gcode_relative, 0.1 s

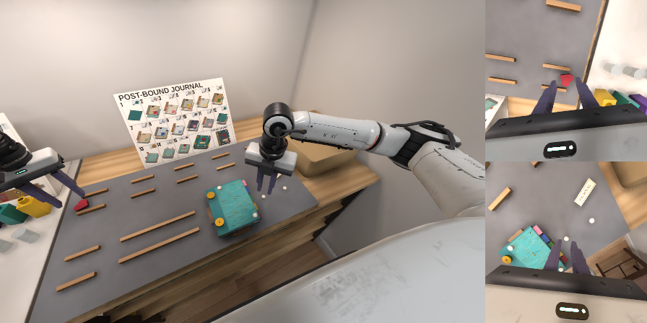R 403 -204 75, 0 1 -100, -67 -74 0, 24. L 589 394 75, 0 0 -100, -36 93 0, 49. Base. Camera 145 -28 528, 64 -24 -73, -35 -94 0

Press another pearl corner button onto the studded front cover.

G4 P0
